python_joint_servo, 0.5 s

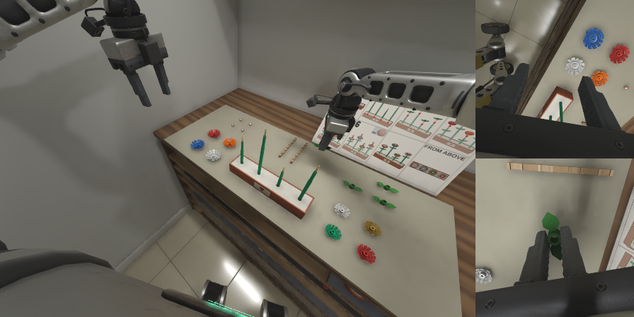R joints 97 18 -116 55 -71 75 -48, 582 -160 97, 0 0 -100, 99 -15 0, 15. L joints 108 60 -87 95 -79 107 -63, 439 321 281, 0 0 -100, 98 -17 0, 58. Torso joints 436. Base. Camera 117 20 468, 65 17 -74, 26 -97 0
right.servo_j([1.688, 0.312, -2.019, 0.961, -1.234, 1.305, -0.841])
right.gripper.move(0.015)
left.servo_j([1.878, 1.046, -1.520, 1.657, -1.381, 1.868, -1.101])
left.gripper.move(0.058)
torso.move(0.436)
base.move(0.000, 0.000, 0.000)

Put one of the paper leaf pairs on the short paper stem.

right.servo_j([1.795, 0.191, -1.954, 1.135, -1.218, 1.359, -0.614])
right.gripper.move(0.010)
